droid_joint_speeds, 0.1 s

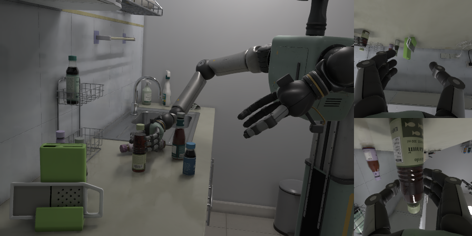R joints 70 59 -118 93 31 21 -16, 614 -173 115, 56 81 -15, -82 57 1, 45, tips 0 -35 144, 23 29 146, 0 28 146, -23 26 146. L joints 51 122 -52 139 -27 9 12, 450 380 323, 70 -32 -64, 41 91 0, 72, tips 0 46 145, 23 -45 147, 0 -44 147, -23 -44 147. Torso joints 819. Base. Camera 797 1054 502, -25 -94 -22, -97 24 6

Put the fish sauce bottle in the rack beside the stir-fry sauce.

[0.22, 0.18, 0.06, 0.23, -0.22, -0.07, 0.07, 0.76, 0.000, 0.000, 0.000, 0.000, 0.000, 0.000, 0.000, 0.000, 0.000, 0.000, 0.000, 0.000, 0.01, 0.01, -0.01, 0.00, 0.01, 0.00, 0.00, 0.42, 0.000, 0.000, 0.000, 0.000, 0.000, 0.000, 0.000, 0.000, 0.000, 0.000, 0.000, 0.000, 0.001, 0.000, 0.000, 0.00]
